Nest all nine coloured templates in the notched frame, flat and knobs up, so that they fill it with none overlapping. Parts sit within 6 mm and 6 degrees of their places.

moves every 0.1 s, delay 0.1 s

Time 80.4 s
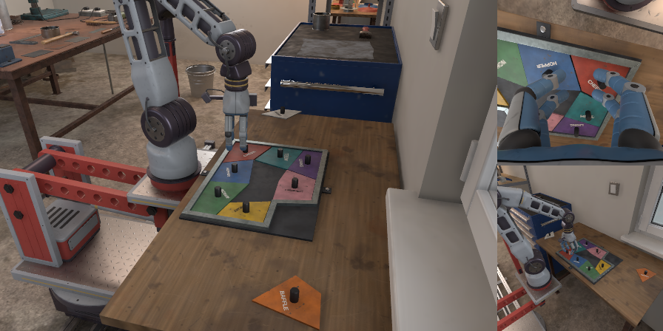C530 R497619498499600499503501600040t518472647i518528647m482528646r482473646e419517534

R523501564
R523501563
R524501563501501499500
R524500563
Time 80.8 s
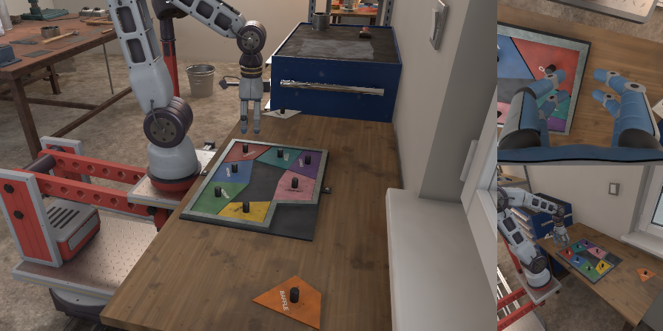C530 R506619524499600499504501600040t518472647i518528647m482528646r482472646e423515524

R524500563
R524501563
R524501563
R523502561501501500500
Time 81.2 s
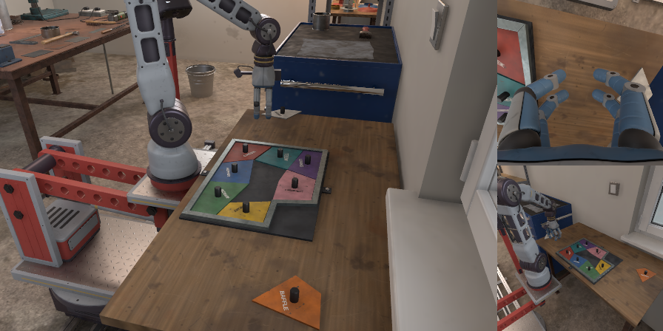C530 R516619551500600499505501600040t518472647i518528647m482528646r482472646e439514524

R522504557
R519506548
R515507538
R511507528
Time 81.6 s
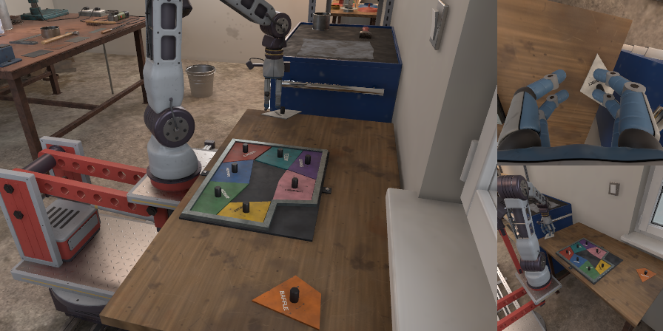C530 R524620573500600499506501600040t518472647i518528647m482528646r482472646e453514532

R508505519
R504503510
hold
hold
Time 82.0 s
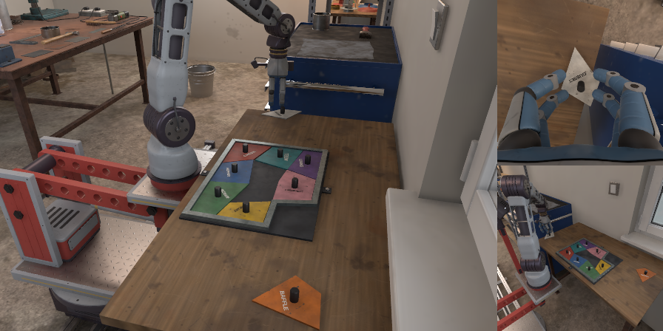C530 R526622579500600499506501600040t518472647i518528647m482528646r482472646e457515534

hold
R502508500t500502500i500498500m500499500r500501500
R503516500t500506500i500495500m500496500r500504500
R503519499i500495500
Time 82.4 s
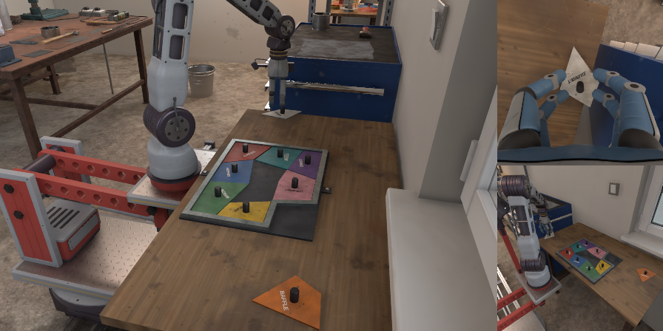C530 R527625580500600500506500600036t518474647i518526647m482527646r482474646e459515536

R502515499t500504500i500496500m500496500r500504500
R501509500t500503499i500496499m500497499r500503499
Rt500507498i500490497m500491498r500509498
Rt500499500i500499500m500499500r500501500
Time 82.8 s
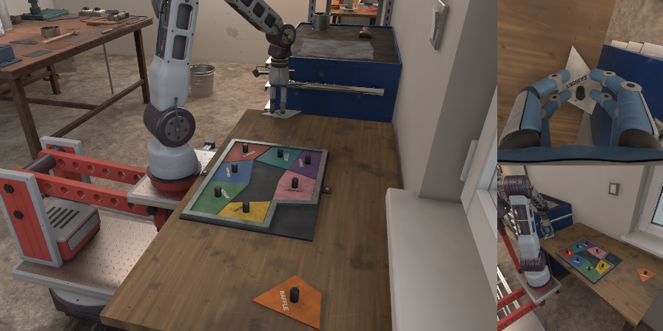C530 R528630579500600500506500600023t518480646i518520646m482521645r482479645e461516537

Rt500498501i500502501m500501501r500499501
Rt500496501i500506502m500497501r500503501
Rm500493498r500507498
Ri500502500r500508498
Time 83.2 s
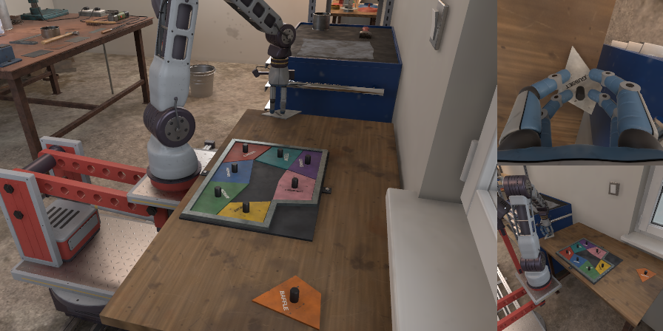C530 R528630579500600500506500600029t518478647i518522647m482517646r482483646e461516537

Rm500493498r500507498
Rm500494499r500507498
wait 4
Rm500495498
hold
hold
R500493500
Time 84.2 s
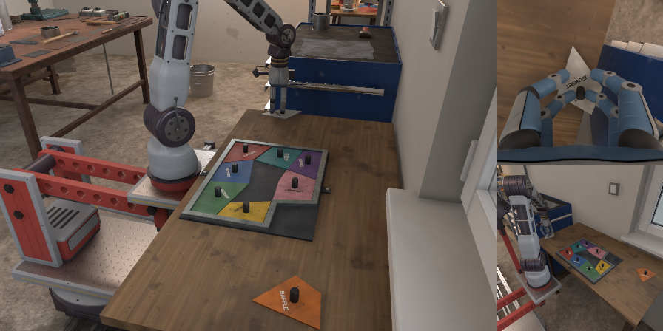C530 R528630579500600500506500600030t518477647i518523646m482514645r482486645e461516537

R500487500
R500483497
R500485495
R499490496
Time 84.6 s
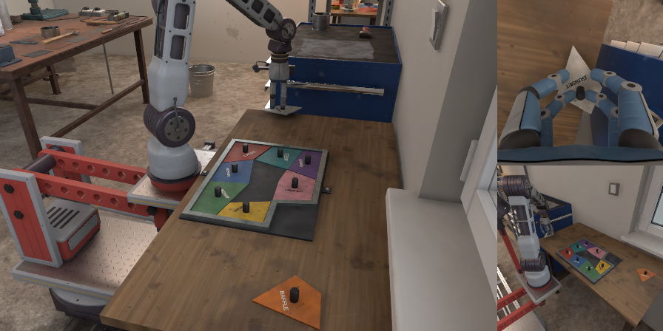C530 R528624578500600500506500600030t518477647i518523646m482514645r482486645e458515535

hold
hold
R499495495
R497490487
R495487476501499500500
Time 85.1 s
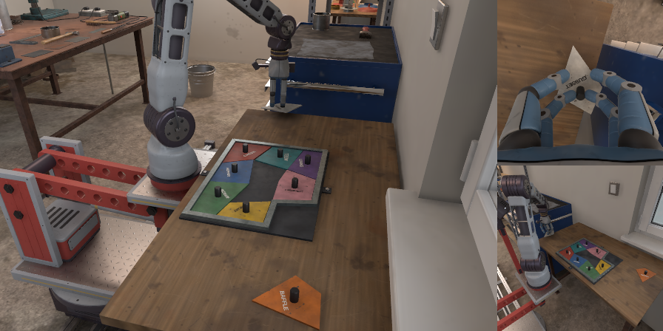C530 R527622577500600500506500600030t518477647i518523646m482514645r482486645e455515533

R494489466501497500500
R491493454500495500500
R489497444499494500500
R488499437499493500500
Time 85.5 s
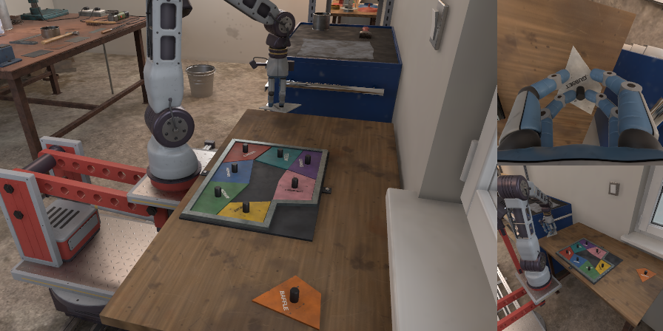C530 R524618561500600501501499600030t518477647i518523646m482514645r482486645e445514526

R488500433500492500500
R487500431500492500500
R487499431499492500500
R487499432498492500500
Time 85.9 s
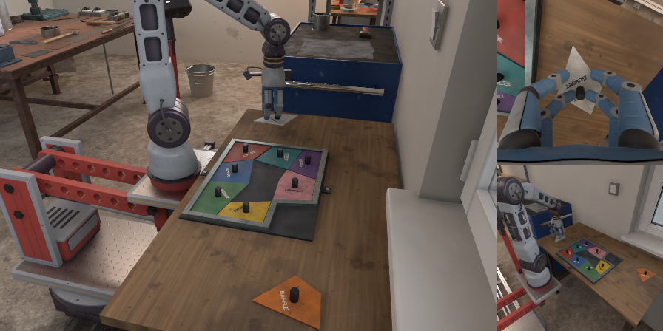C530 R519618533500600502490498599030t518477647i518523646m482514645r482486645e434514524

R487500431499492500500
R488500431499492500500
R488500431499492500500
R488500431498492500500
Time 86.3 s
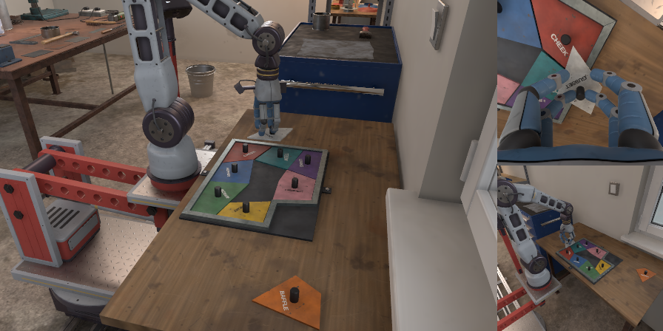C530 R514618505500600502478498598030t518477647i518523646m482514645r482486645e433514528

R488500430498492500500
R488500430498492500500
R488500431499492500500
R488500434499492500500
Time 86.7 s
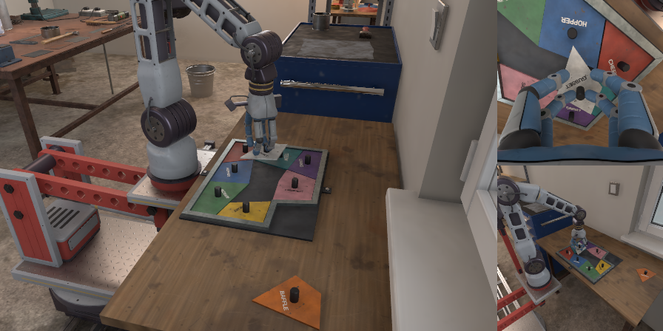C530 R509618476500600501467499595030t518477647i518523646m482514645r482486645e442514525

R489502439499493500500
R492507450498494500500
R494513463498496500500
R497515478499497500500
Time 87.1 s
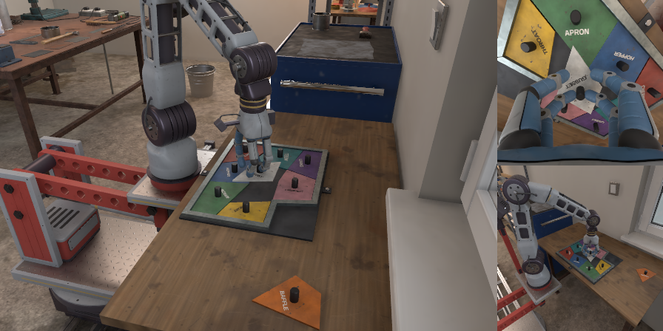C530 R505620453500600501459499591030t518477647i518523646m482514645r482486645e450514515

R499515491
R500509498
R500504500
R500500500499500500500
